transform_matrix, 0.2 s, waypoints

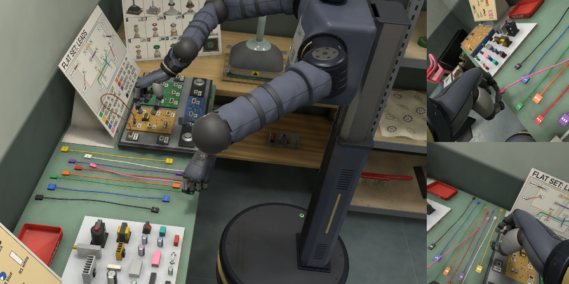R 542 80 967, 1 34 -94, 100 -2 0, 13, tips 14 27 124, 15 66 126, 6 44 74, -10 41 66, -22 39 60. L 378 253 821, 3 -1 -100, -36 -93 0, 1, tips 18 -34 106, 18 -57 108, 6 -44 64, -10 -41 57, -21 -41 52. Base. Camera 308 1279 1899, 1 -76 -65, -99 -8 7
right matrix: 0.016 1.000 0.007 0.542 0.939 -0.017 0.342 0.080 0.342 0.001 -0.940 0.967; gripper: 0.013; thumb: 0.014 0.027 0.124; index: 0.015 0.066 0.126; middle: 0.006 0.044 0.074; ring: -0.010 0.041 0.066; little: -0.022 0.039 0.060
left matrix: 0.934 -0.356 0.029 0.378 -0.356 -0.935 -0.007 0.253 0.029 -0.004 -1.000 0.821; gripper: 0.001; thumb: 0.018 -0.034 0.106; index: 0.018 -0.057 0.108; middle: 0.006 -0.044 0.064; ring: -0.010 -0.041 0.057; little: -0.021 -0.041 0.052
base: 0.000 0.000 0.000

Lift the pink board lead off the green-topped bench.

right matrix: 0.016 1.000 0.007 0.542 0.940 -0.018 0.342 0.080 0.342 0.001 -0.940 0.967; thumb: 0.015 0.027 0.124
left matrix: 0.961 -0.265 0.076 0.376 -0.265 -0.964 -0.015 0.253 0.077 -0.006 -0.997 0.882; gripper: 0.000; thumb: 0.018 -0.040 0.104; index: 0.020 -0.051 0.105; middle: 0.007 -0.045 0.063; ring: -0.010 -0.042 0.056
